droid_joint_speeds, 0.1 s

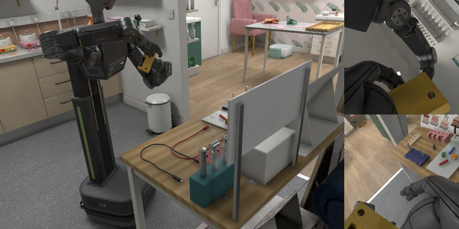R joints -22 113 38 112 149 -58 48, 417 -183 1190, -40 77 -49, 88 16 -46, 81, tips 13 -9 104, 20 87 105, 5 87 105, -8 34 55, -18 33 50. L joints 26 8 -40 110 132 -48 -151, 368 -136 1120, 33 -89 33, 88 17 -44, 50, tips 11 -6 105, 20 -68 105, 5 -68 105, -8 -36 47, -18 -35 43. Torso joints 699. Base. Camera 958 -1411 1495, -31 85 -43, 95 32 -6

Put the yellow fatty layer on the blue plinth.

[0.01, 0.03, -0.01, 0.18, -0.06, 0.16, 0.05, 0.03, 0.000, 0.026, 0.002, 0.000, -0.020, -0.001, 0.000, -0.024, 0.000, 0.000, 0.000, 0.000, 0.000, 0.000, 0.000, 0.00, 0.00, 0.00, 0.00, 0.00, 0.00, 0.00, 0.56, 0.000, 0.000, 0.000, 0.000, 0.000, 0.000, 0.000, 0.000, 0.000, 0.000, 0.000, 0.000, 0.000, 0.000, 0.000, 0.000, 0.000, 0.000, 0.00]
